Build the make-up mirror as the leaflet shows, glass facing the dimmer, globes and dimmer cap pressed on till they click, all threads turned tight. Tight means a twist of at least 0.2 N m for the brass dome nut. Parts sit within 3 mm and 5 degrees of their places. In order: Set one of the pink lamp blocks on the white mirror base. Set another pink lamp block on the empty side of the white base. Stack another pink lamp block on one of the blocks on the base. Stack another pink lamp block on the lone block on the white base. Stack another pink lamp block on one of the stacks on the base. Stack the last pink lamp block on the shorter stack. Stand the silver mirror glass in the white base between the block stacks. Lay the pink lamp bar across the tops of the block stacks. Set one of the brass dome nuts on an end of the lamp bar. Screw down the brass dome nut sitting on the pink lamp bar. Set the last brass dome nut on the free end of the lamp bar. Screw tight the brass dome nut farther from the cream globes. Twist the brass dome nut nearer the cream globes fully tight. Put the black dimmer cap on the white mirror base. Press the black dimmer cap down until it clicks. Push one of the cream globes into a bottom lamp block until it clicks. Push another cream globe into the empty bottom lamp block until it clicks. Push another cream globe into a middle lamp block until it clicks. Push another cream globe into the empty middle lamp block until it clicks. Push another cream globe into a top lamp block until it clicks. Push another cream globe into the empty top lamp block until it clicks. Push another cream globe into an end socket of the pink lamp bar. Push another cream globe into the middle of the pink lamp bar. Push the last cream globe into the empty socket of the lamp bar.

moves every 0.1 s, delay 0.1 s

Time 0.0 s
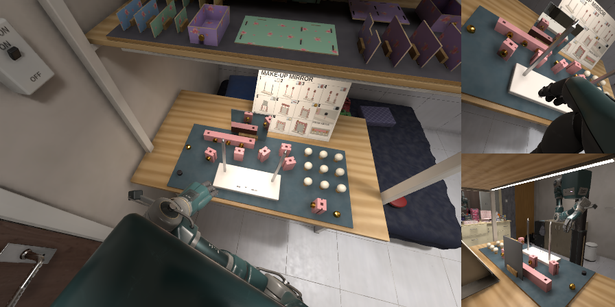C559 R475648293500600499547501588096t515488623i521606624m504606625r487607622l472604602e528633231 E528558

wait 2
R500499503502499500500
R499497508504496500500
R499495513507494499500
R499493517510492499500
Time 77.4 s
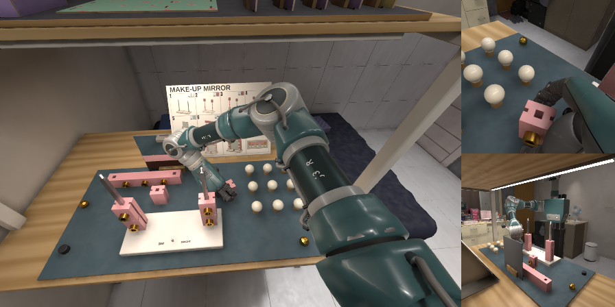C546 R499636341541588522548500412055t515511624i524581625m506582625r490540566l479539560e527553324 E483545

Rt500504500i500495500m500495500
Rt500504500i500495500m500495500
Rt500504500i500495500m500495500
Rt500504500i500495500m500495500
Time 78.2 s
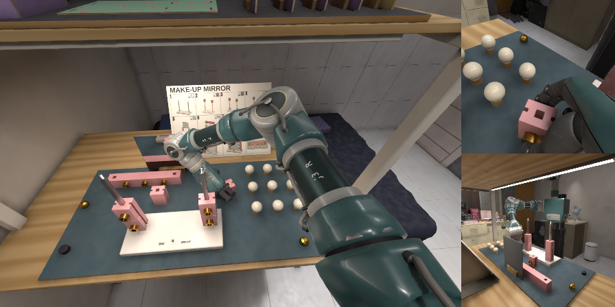C546 R499637341541588523548500412042t515516625i524573626m506572626r490540566l479539560e527553324 E483545

R496478501500497501500t502524495i499489498m500491497l501500497
R483466506500488502500t501521496r500500497
R469458510500478502500t501521495i499487497m500488496r500500497l501501497
R459459507501470502500
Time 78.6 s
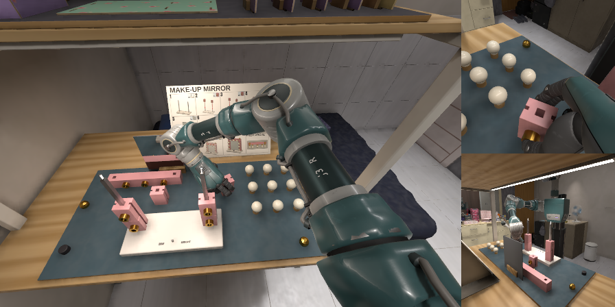C546 R496629342538589525555501416038t515520624i524573625m506572625r490540563l479539557e526548324 E483545

R456464500501465502500r500500497
R459467487501462502500r500500497l500500498e478466486
R464467475502462501500e483461484
R470466466502462500500r500501497l500500498e489463484
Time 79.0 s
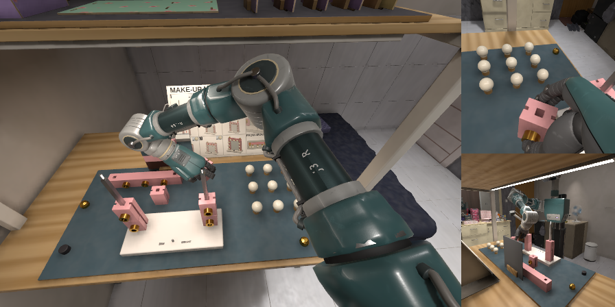C546 R479613343518590540587504452037t515520624i524572625m507572625r491540560l479540554e517535319 E483545

R474467462502462500500e494466484
R477468464502463500500
R480468468502463499500r499501499l500501499
R482469474501462499500
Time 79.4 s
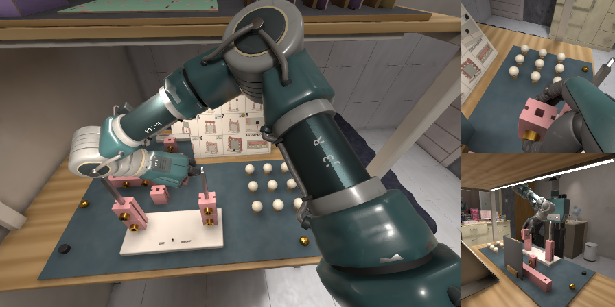C546 R465597328490588546599505512037t515520624i524572625m507572625r491541557l479540552e515516311 E483545

R484470480500462499500
R485471486500463500500t502520496r500502499l500501499
R486472489500463500500t502514498i499490498m499491497e531488501
R486472490500462499500t502515497
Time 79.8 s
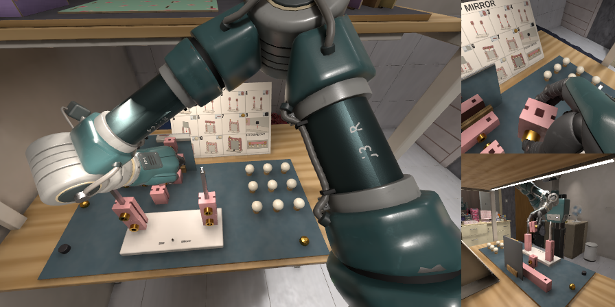C546 R459586320471588537582504557037t515520624i524572625m507572625r490542556l478541551e521509309 E483545

R486472490501462499500t502518497i499489498m499490497
R486471488501462499500t502521496i498488498m500489497
R485472486501463499500t502522495i498487497
R485474487502466500500
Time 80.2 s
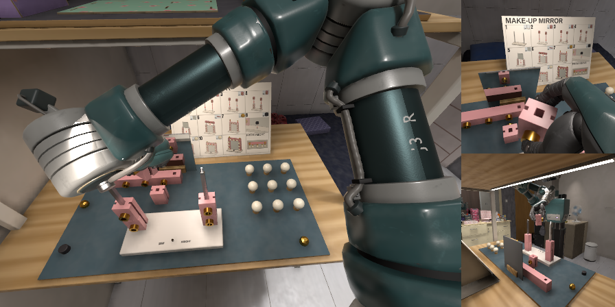C546 R452574315456588517540503592037t515519624i524572626m506571625r490543556l478542551e536506310 E483545

R485478487502470500500t502521495
R485484490501478500500
R487489492500486500500
R492495495500493500500
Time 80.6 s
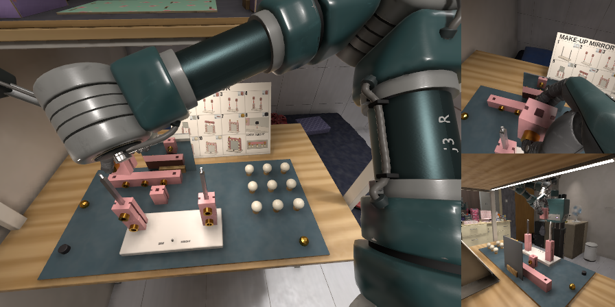C546 R445565310453588498496500600037t515519624i523572626m506571625r490543556l478542551e546507311 E483545

R496498497
Rt501514497i499491498m499492497
hold
hold
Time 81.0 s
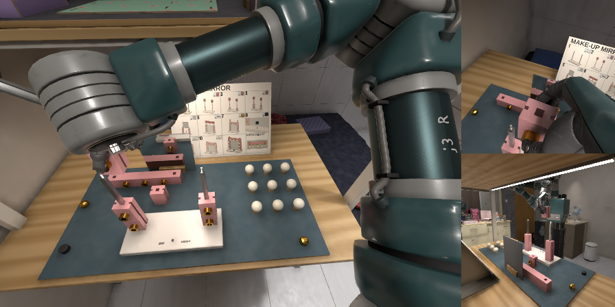C546 R444564309453588496492500600037t515519624i523572626m506571625r490543556l478542551e546508311 E483545

R490501499501498501500t501515498m500493498
R480502499503497501500e484499500
R475504498503497500500
R475506497503498500500
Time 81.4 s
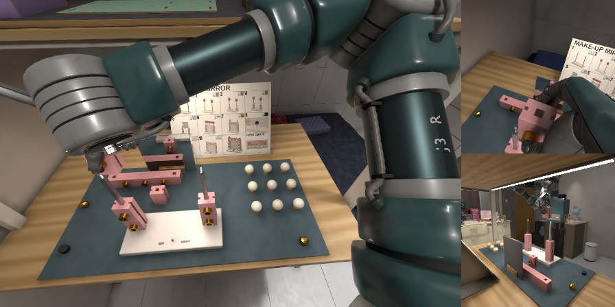C546 R439564309453588497489498599038t515518624i523572625m506571625r490543556l478542551e540507311 E483545

R484511498
R492514499
R498514499
R499516498
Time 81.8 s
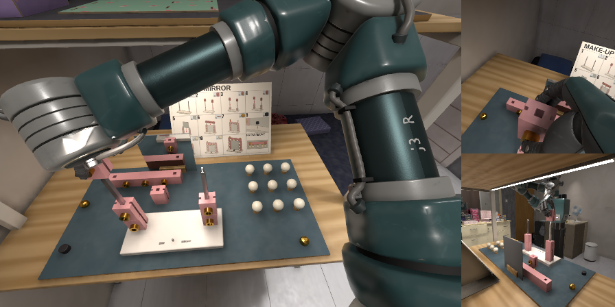C546 R433569309453588498488496599038t515518624i523572625m506571625r490543556l478542551e535510312 E483545

R500527498
R500538499
R499546499
R499547498e486523510
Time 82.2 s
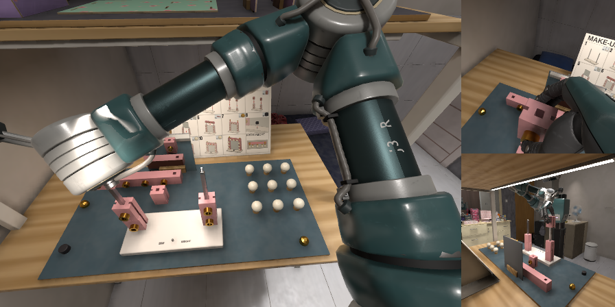C546 R433579309453588498488496599038t515519624i523572625m506571625r490543556l478542551e532514315 E483545

R499539498t500516497i500491498e488519508
R499528497
R499517498
R499510498
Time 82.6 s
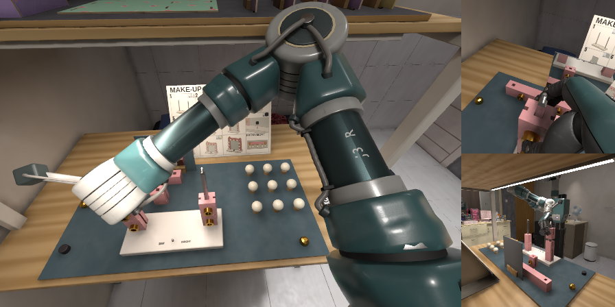C546 R433596308453588498488496599038t515519624i524572625m506571625r490543556l478542551e527523318 E483545

R499504498
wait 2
R499501498t501507499i499495499m500496499
R500502498t500499500i500499500m500499500
R500501498i500501500m500501500
R499500499t499498500i500501500m500501500
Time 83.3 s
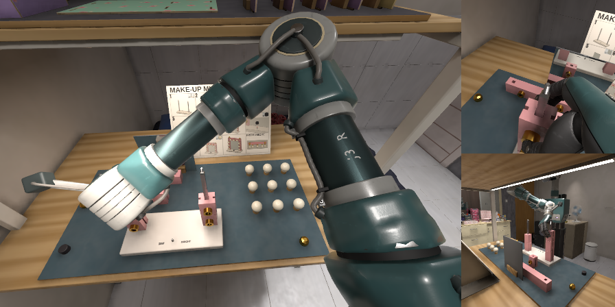C546 R433599308453588498488496599040t515518624i524573626m506573626r490543556l478542551e526525318 E483545

R499499499t499498500i500502500m500502500
R501499499t500497500i500503500m500503500
R508497500t500491500i500509500m500510500r500499504l500499503
R517493501500501500500t501487500i500514500m500514500
R528487503499509498500t500490500m500512499r500498507l501498506
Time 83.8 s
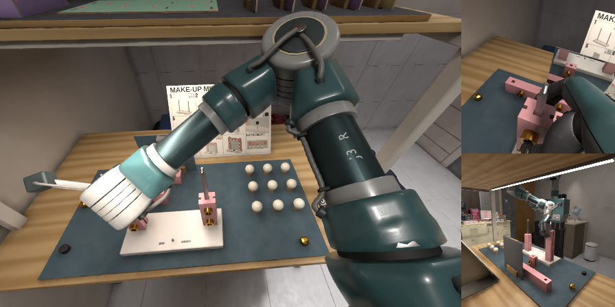C546 R435598309453588498488496599053t514512624i524580626m506580626r490542558l478541552e530523319 E483545

R533484504498518496500
R529489505496528494500t500499500i499502500m500503500r500500504l500500503e495483491
R522498506495536492500r500500502l500500502
R515504506494539492500r500500502l500500502
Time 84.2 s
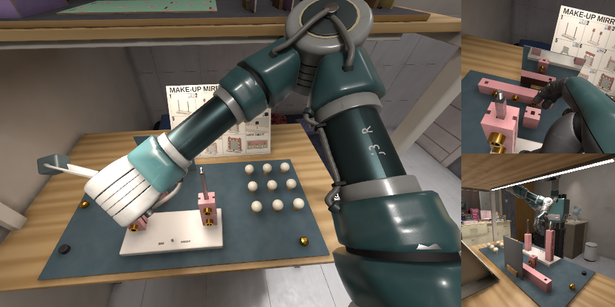C546 R447593311457590505511500599070t515504624i524589626m506589625r490541563l479539557e531518317 E483545

R513507506492540493500
R512508507491540494500
R511509507491540494500r500499501l500500501
R508509507491539495500
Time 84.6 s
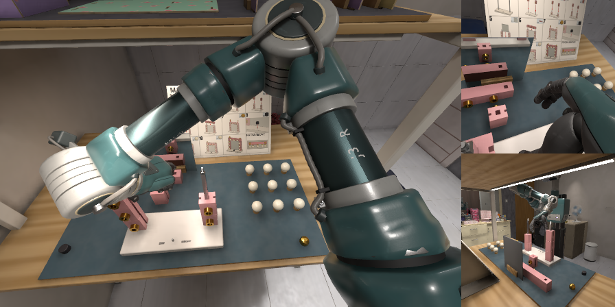C546 R455596315475596516569506572070t515505624i523589626m506590626r490541565l478539559e519521315 E483545

R506509507490539497500
R504509508490539498500
R503509508490539499500e493518504
R502510508490539501500e497518505
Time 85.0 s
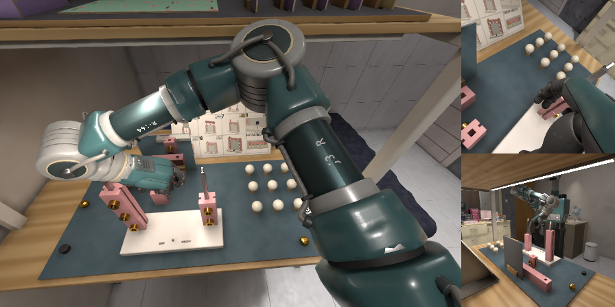C546 R457600319488599512597509522070t515505624i523589626m506590626r490540566l478539560e514529317 E483545

R501509508490539502500
R500509508490539503500
R499509508491539504500
R498510508493539505500
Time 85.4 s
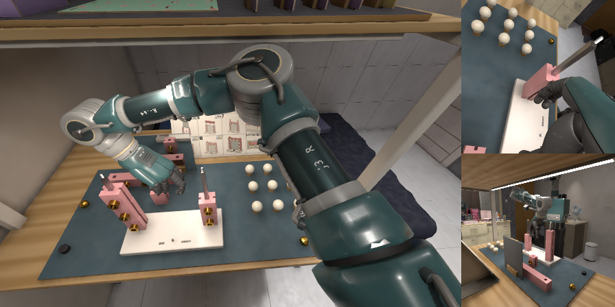C546 R458604321490599504595511471070t515505624i523589626m506590626r490540566l478539560e515535319 E483545

R498510508494539505500
R498510507495540505500
R497509507497540504500
R496509507498540503500
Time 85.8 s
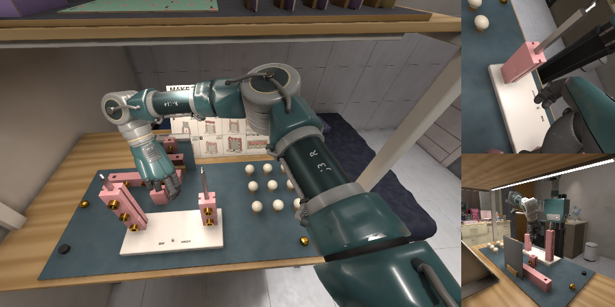C546 R457608325485599503556511418070t515505624i523589626m506590626r490540566l478539560e524543323 E483545

R495509507498540503500e521506505
R494508507498540502500
R493507507499540500500
R492507507498540497500
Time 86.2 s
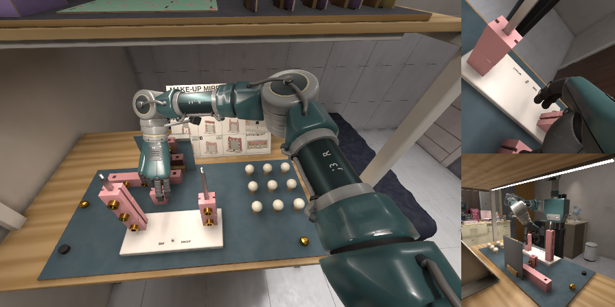C546 R455612329485599508508509401070t515505624i523589626m506590626r490540566l478539560e531545324 E483545

R491505508497540495500
R490504508495540494500
R489503508493539493500
R488502509491538493500
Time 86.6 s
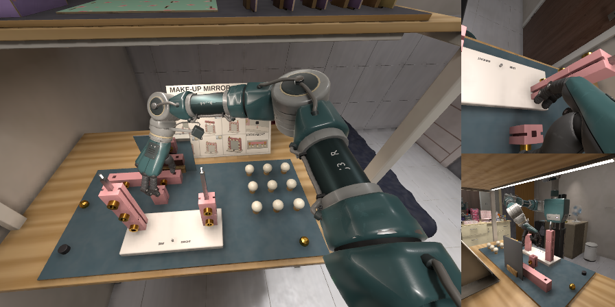C546 R451614333497600509453506412070t515505624i523589626m506590626r490540566l478539560e535545325 E483545

R487502510489538493500
R487503510487538493500
R487504510485536494500
R489507509485533497500
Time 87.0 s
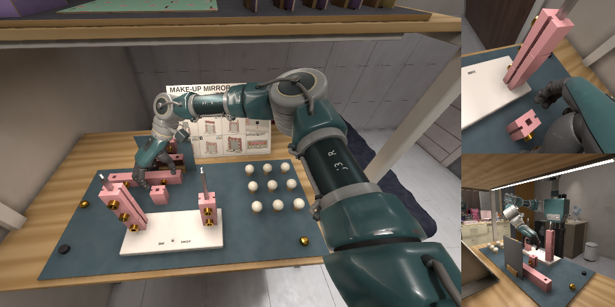C546 R446616337509599488410502455070t515505624i523589626m506590626r490540566l478539560e533545325 E483545

R490510507486528499500
R493513505490519499500
R496514502494512500500
R498510500
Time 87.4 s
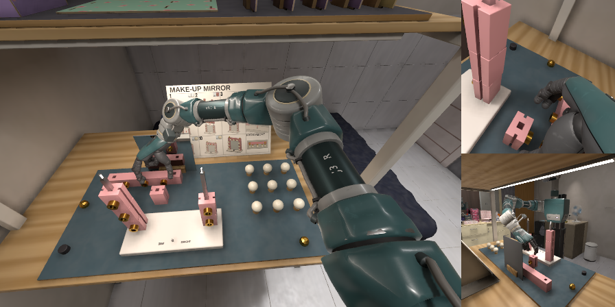C546 R443619339504595468401500487070t515505624i523589626m506590626r490540566l478539560e533549325 E483545

R499504499499502500500
R499501499
hold
hold
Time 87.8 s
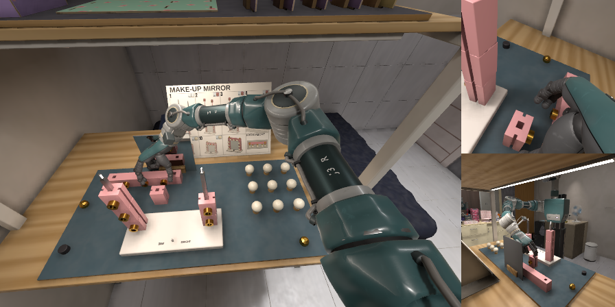C546 R442622340502594466400500493070t515505624i523589626m506590626r490540566l478539560e533551325 E483545

R500499498
hold
R500501498t500504500i500499500m500497500
R500509494t500506500i500497500m500495500
R500517489500499500500
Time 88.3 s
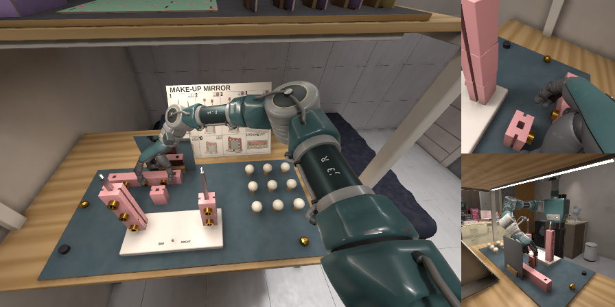C546 R442622339502594466400500493069t515505624i523589626m506589626r490540566l478539560e533551325 E483545

R501520488t500505500i500497500m500495500
R500518490t500505500i500497500m500495500
R500513492i500496500m500495500
R500508495t500504500m500495500
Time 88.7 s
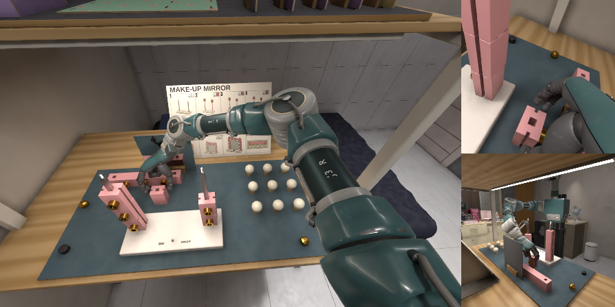C546 R442631335502594466400500492056t515513624i523585626m506582626r490540566l478539560e534555325 E483545

Rt500504500i500496500m500495500
R500501499t500504500i500496499m500494499
Ri500496500m500494500
Rt500503500i500495500m500495500
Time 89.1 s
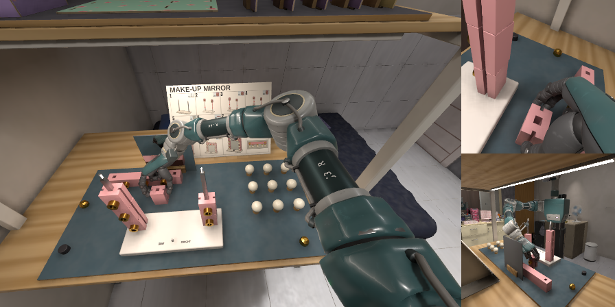C546 R443632335502594466400500492046t515517624i523580625m506576625r490540566l478539560e534555325 E483545

Rt500503500i500495500m500495500
Rt500499500i500495500m500501500
Ri500495500
R499498499i500495500
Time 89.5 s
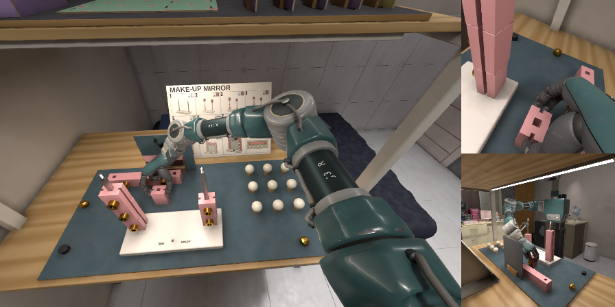C546 R443632335502594466400500492042t515517624i523575625m506574626r490540566l478539560e534555325 E483545

R500488498501499500500t500502500i500499500m500498499
R503476497502495499500t501511499i500497499m500494498r500500499l501500499
R511468492506483498500t502520497i500494499m500490498r500500497l501500497
R518468486510470497500t502523495i499490498m500490497
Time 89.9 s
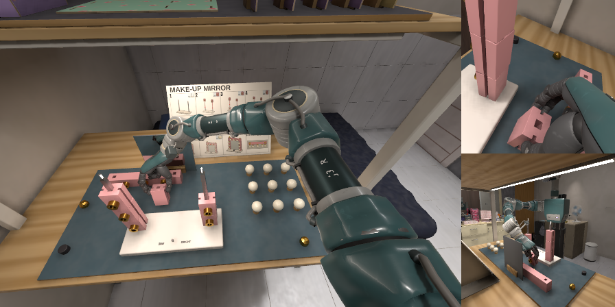C546 R444626334505595468401501486040t515518624i524573625m506573625r490540565l479539559e535549325 E483545

R522473482513463498500r500500497e499475497
R523480481513461500500t501522495i499487497m499488496r500500497l501500498
R523483480512460502500t501521495l501500498
R523484480511460503500r500500497l500500498
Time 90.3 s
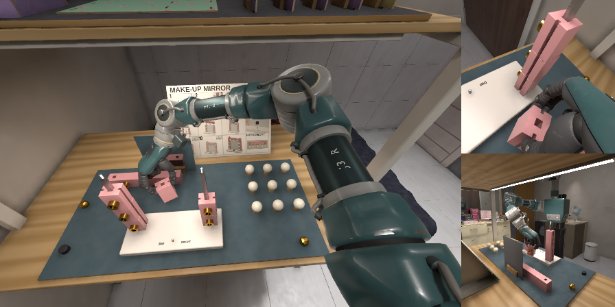C546 R454616329516598492421508439038t515519624i524573625m506572625r490540562l479539556e536540324 E483545

R523483479510460504500m500488497r500500497l500500498
R523481478508460505500
R522480477507460505500i498489498m500489497r500501498l500501498
R521480477507460505500
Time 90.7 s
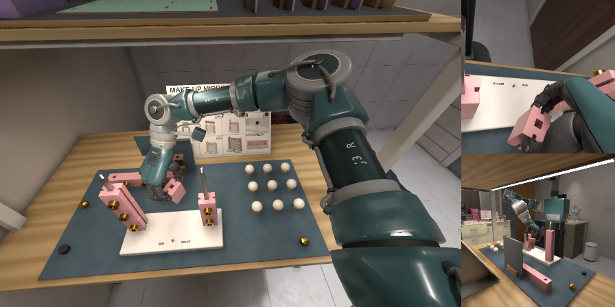C546 R462610322509599512460515410038t515519624i524572625m507572625r491540559l479539554e540536324 E483545

R519481478507460503500
R518481479508460501500r499501499l500501498
R516481479509461500500
R516480479510461499500e502480493
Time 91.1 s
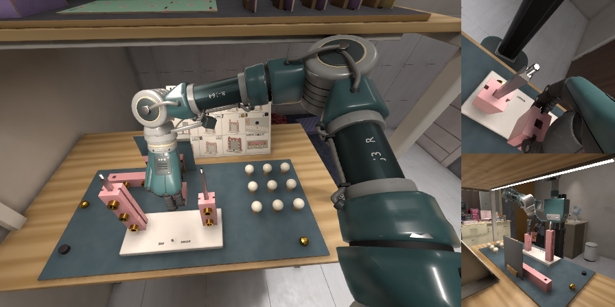C546 R471600313491596525522526406038t515519624i523572625m507572625r490541557l479541552e544529321 E483545

R516478480510461498500r500501499e501479492
R516474481509461496500e501477491
R516467484507461492500e498475489
R516460487506462488500r500501499l500501500
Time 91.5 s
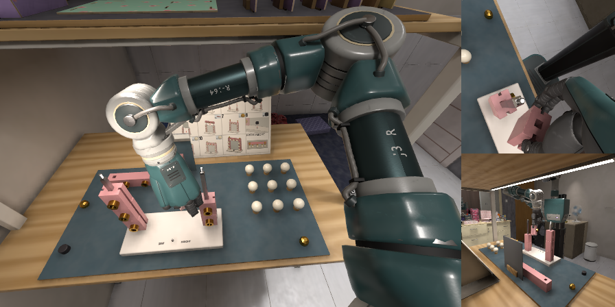C546 R478590306478593529569536437038t515519624i523572625m507572625r490542556l478541551e545519317 E483545

R514455489506464484500e489468482
R513451491506466480500e486452469
R512453493507471479500e485443458
R510459496508476481500e488447454
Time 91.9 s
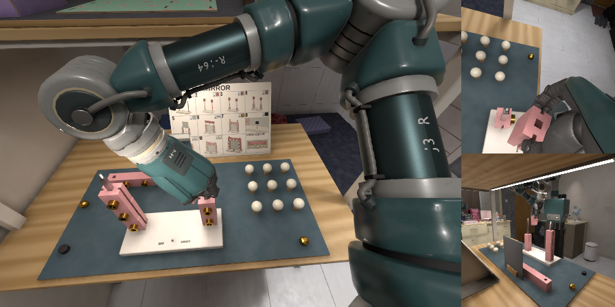C546 R485571302486595527597519485038t515519624i523572625m507572625r490543556l478542551e540500305 E483545

R507471499506483485500e492462462
R504481502504489490500e495476472
R501490503503495495500e497486482
R500496502502498498500e498491489
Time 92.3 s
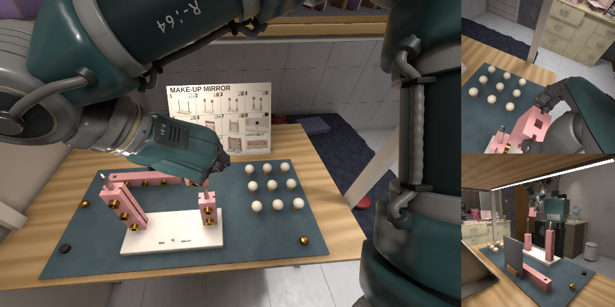C545 R488560303496594533600501508038t515519624i523572625m507572625r490543556l478542551e538488293 E483545

Re499496495
hold
R499500498
hold
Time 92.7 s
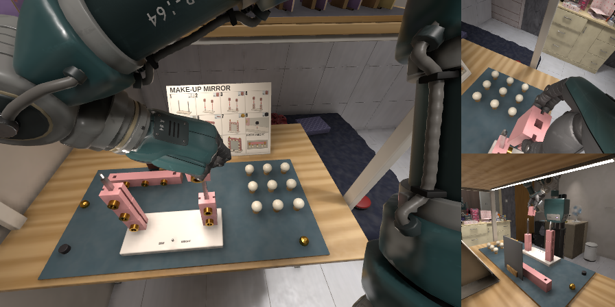C546 R488560303497594534600500509038t515519624i523572625m507572625r490543556l478542551e538487291 E483545

R499500500499500500500t501520496i500490498m499490497
R498500510495499498500t501517496i500492498m499491497
R497501520492498497500t501515498i500493499m499492498
R497506522494498497500t501513498m500493498
R498510516497499499500t501513498i499494499m500494498
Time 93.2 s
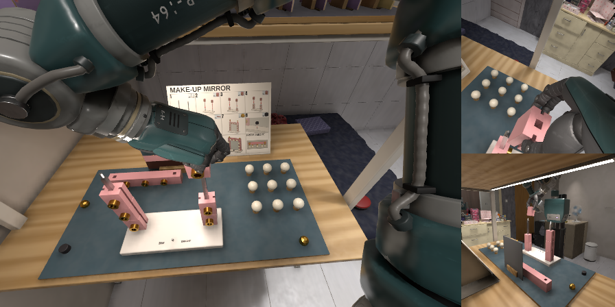C545 R488560308499596528599498510039t515518624i524572625m506572625r490543556l478542551e538490295 E483545

R498511507t501512498
R499511501i499495499
R499510500t500511498m500495499
R499509501i500495499
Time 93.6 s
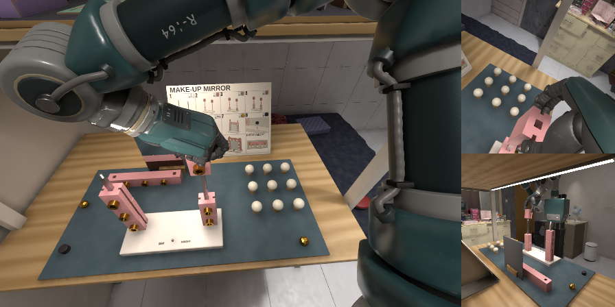C546 R487565312499597525599498511039t515518625i523572626m506572625r490543556l478542551e537493298 E483545

R499507502
R499505503t501510498e498501501
R499507502
R499511500
